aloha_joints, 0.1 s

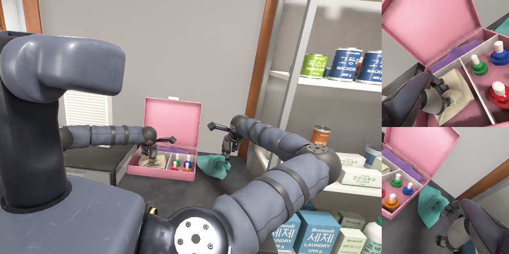R joints 116 55 -116 86 83 -52 35, 656 -346 132, 5 0 -100, 100 0 5, 52, tips 15 13 124, 24 80 125, 7 81 125, -10 40 66, -21 39 60. L joints 91 4 -97 61 54 -70 76, 708 -10 35, 7 1 -100, -98 -17 -7, 3, tips 15 -38 123, 24 -57 125, 5 -55 124, -10 -43 56, -22 -42 51. Torso joints 551. Base. Camera -184 -211 545, 94 3 -33, 7 -99 9
[1.582, 0.076, -1.700, 1.063, 0.947, -1.217, 1.319, 0.03, 0.015, -0.038, 0.123, 0.024, -0.057, 0.125, 0.005, -0.055, 0.124, -0.010, -0.043, 0.056, -0.022, -0.042, 0.051, 2.025, 0.960, -2.027, 1.499, 1.451, -0.912, 0.615, 0.54, 0.015, 0.013, 0.124, 0.024, 0.080, 0.125, 0.007, 0.081, 0.125, -0.010, 0.040, 0.066, -0.021, 0.039, 0.060, 0.551, 0.000, 0.000, 0.000]

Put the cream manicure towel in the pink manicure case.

[1.582, 0.078, -1.700, 1.066, 0.947, -1.218, 1.321, 0.08, 0.016, -0.031, 0.123, 0.024, -0.067, 0.125, 0.006, -0.067, 0.125, -0.010, -0.042, 0.059, -0.021, -0.039, 0.054, 2.025, 0.959, -2.027, 1.498, 1.452, -0.912, 0.614, 0.54, 0.015, 0.014, 0.124, 0.024, 0.080, 0.125, 0.006, 0.080, 0.125, -0.010, 0.040, 0.066, -0.021, 0.039, 0.059, 0.551, 0.000, 0.000, 0.000]
